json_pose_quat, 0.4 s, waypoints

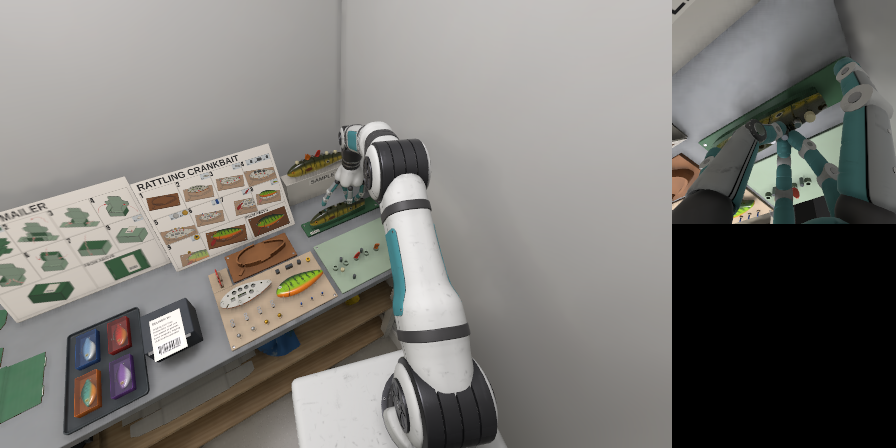R 747 -68 74, 0 0 -100, -94 -34 0, 6, tips 0 -9 147, 89 -29 145, 7 10 147, -7 10 146, -91 -30 145. Base. Camera 19 167 814, 63 -16 -76, -25 -97 0
{"arm": {"position": [0.747, -0.068, 0.074], "rotation": [0.000, -0.820, 0.572, 0.001], "gripper": 0.006, "thumb": [0.000, -0.009, 0.147], "index": [0.089, -0.029, 0.145], "middle": [0.007, 0.010, 0.147], "ring": [-0.007, 0.010, 0.146], "little": [-0.091, -0.030, 0.145]}, "base": [0.000, 0.000, 0.000]}

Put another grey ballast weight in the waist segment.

{"arm": {"gripper": 0.009, "thumb": [0.000, -0.011, 0.146], "middle": [0.007, 0.011, 0.147], "ring": [-0.007, 0.011, 0.146]}}
